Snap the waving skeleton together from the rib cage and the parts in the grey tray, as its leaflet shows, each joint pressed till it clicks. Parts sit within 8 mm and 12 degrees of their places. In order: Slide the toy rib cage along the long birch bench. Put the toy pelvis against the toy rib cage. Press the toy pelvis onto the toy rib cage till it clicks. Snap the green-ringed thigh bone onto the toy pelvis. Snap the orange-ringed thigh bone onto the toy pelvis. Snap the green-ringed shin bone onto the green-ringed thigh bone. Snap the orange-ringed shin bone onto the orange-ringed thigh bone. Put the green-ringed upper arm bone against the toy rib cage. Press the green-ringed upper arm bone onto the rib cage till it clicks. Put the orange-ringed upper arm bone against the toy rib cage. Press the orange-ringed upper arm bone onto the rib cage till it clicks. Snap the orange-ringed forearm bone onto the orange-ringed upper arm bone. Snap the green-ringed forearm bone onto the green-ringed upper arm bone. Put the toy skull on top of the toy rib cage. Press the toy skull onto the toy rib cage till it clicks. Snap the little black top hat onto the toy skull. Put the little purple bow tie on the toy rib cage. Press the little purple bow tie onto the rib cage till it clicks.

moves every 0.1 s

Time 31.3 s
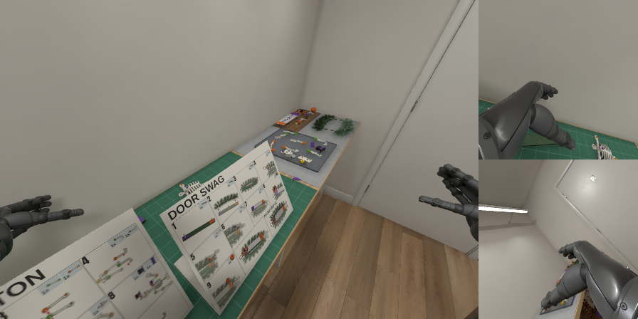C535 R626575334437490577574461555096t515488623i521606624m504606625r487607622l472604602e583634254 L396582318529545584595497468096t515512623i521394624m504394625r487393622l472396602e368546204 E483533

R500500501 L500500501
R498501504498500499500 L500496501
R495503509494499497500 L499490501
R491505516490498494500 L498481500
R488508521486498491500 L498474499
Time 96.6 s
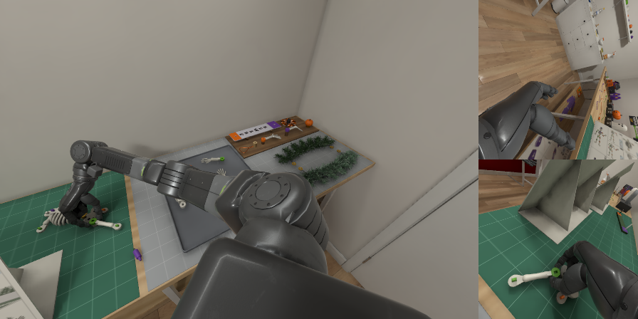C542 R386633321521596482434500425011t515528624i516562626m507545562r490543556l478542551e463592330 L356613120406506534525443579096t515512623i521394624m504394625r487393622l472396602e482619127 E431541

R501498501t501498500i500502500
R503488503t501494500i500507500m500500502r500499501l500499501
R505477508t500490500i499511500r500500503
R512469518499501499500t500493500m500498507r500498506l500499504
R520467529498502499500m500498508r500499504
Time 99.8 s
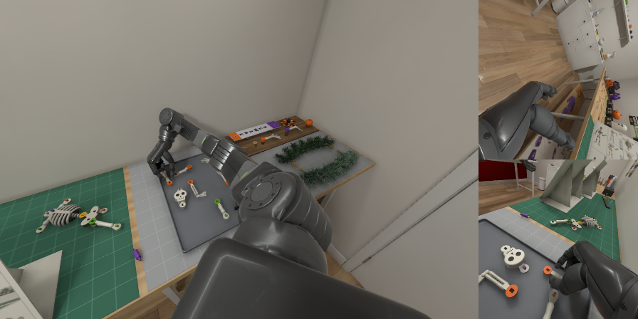C542 R432629368525593471425500434009t515529624i516561626m506543574r490540566l479539559e494590352 L356613120406506534525443579096t515512623i521394624m504394625r487393622l472396602e482619126 E431541

R496503504t500504500i501493500
R496502504t499504500i500493500
R497503504t499505500i500493500
R497503503t500505500i501494499
R498505502t500505500i501496499
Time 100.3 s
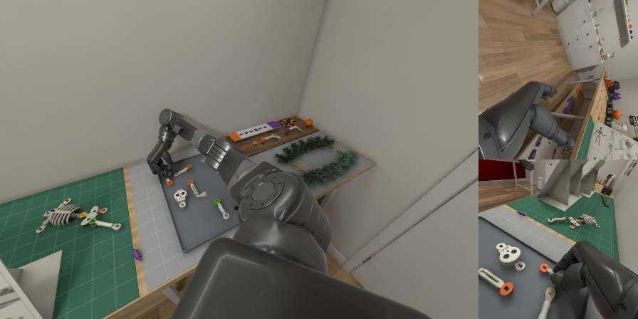C542 R430630370524593471424499435000t515535624i517550625m506543574r490540566l479539559e492588352 L356613120406506534525443579096t515512623i521394624m504394625r487393622l472396602e482619126 E431541

R499507500t500505500
R500506500t500505500
R500504500t500506500
R502504501501501499500t500504499i500496499
R504504502t501508497i501491497m500500498r500500498l500500499
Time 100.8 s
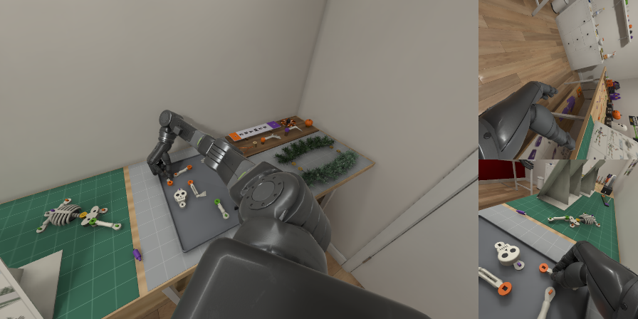C542 R430631370524593472424500435000t515538625i517550625m506543574r490540566l479539559e491588352 L356613120406506534525443579096t515512623i521394624m504394625r487393622l472396602e482619127 E431541

R507504504m500500497r500500497l500500498
R509505505l500500497
R509505505m500500497r500500497
R508504505r500501498l500501498
R506501504
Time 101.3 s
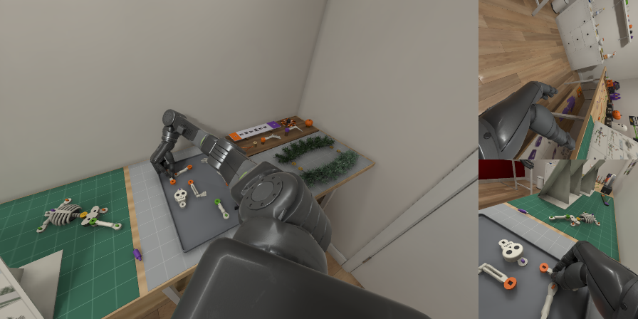C542 R433631372524593472424500435000t515538625i517550625m506543570r490540562l478540556e493589353 L356613120406506534525443578096t515512623i521394624m504394625r487393622l472396602e482619127 E431541

R504498502m500500499r500501499
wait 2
R500499500t501508498i501494498
Ri502492497m500500499r500501499l501500499
Ri501494498m500501498r500501498l501500498
Rt501509497m500500497r500501497
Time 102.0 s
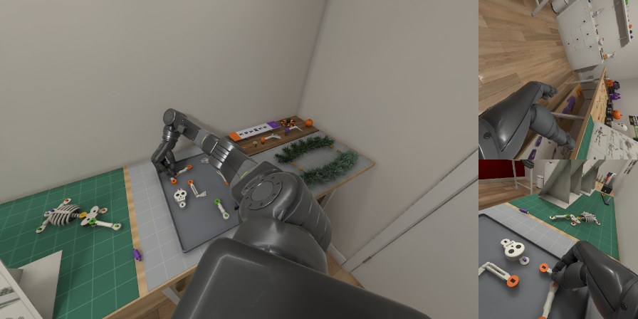C542 R433631372525593472424501435000t515539625i517549625m506544568r490542560l479540554e494589353 L356613120406506534525443579096t515512623i521394624m504394625r487393622l472396602e482619126 E431541

Rt501510497i501492497m500500497l500501498
R499499500i501492497m500500498
R498499499t501511496i501490496
Rt502513495i502488495r500500499
Rt502512496i502489496m500501498r500501498l500500498
